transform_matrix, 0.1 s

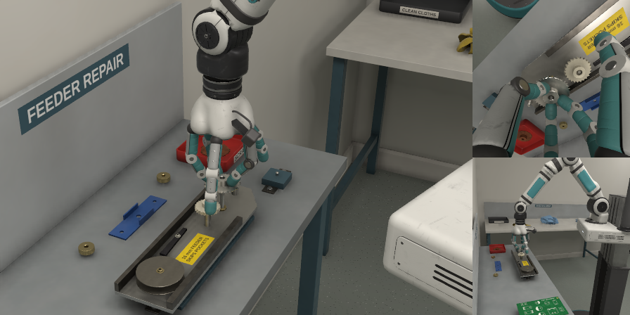R 549 89 100, 0 0 -100, 96 28 0, 19, tips 0 -17 146, 89 -29 145, 10 14 146, -11 15 146, -90 -29 145. Base. Camera -178 808 725, 60 -62 -50, -71 -70 2
matrix: -0.285 0.959 -0.004 0.549 0.959 0.285 -0.002 0.089 -0.001 -0.004 -1.000 0.100; gripper: 0.019; thumb: 0.000 -0.017 0.146; index: 0.089 -0.029 0.145; middle: 0.010 0.014 0.146; ring: -0.011 0.015 0.146; little: -0.090 -0.029 0.145
base: 0.000 0.000 0.000

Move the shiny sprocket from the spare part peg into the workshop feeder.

matrix: -0.285 0.959 -0.004 0.549 0.959 0.285 -0.002 0.089 0.000 -0.004 -1.000 0.097; gripper: 0.004; thumb: 0.000 -0.009 0.141; middle: 0.006 0.008 0.142; ring: -0.008 0.009 0.143
